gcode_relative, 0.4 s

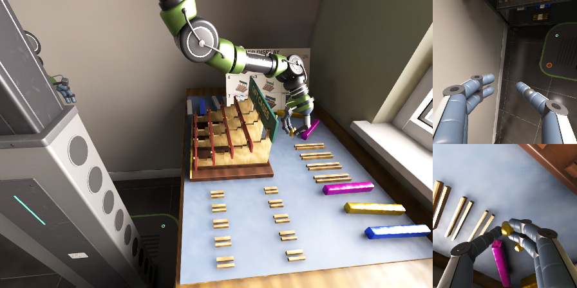R 146 -745 71, -3 -3 -100, 78 63 -4, 8, tips 0 -11 143, 12 15 146, -12 12 146. L 303 140 135, 42 -11 -90, -91 -2 -42, 36, tips 0 27 146, 12 -26 147, -12 -26 147. Base. Camera -455 -383 523, 77 -7 -64, -9 -100 1

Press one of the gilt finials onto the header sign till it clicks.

T1 G91 G1 X-39.1 Y32.0 Z73.5 A1.0 B-1.9 C-5.0 S0.0
T2 G91 G1 X0.0 Y0.3 Z-0.1 A0.0 B0.0 C0.0 S36.0
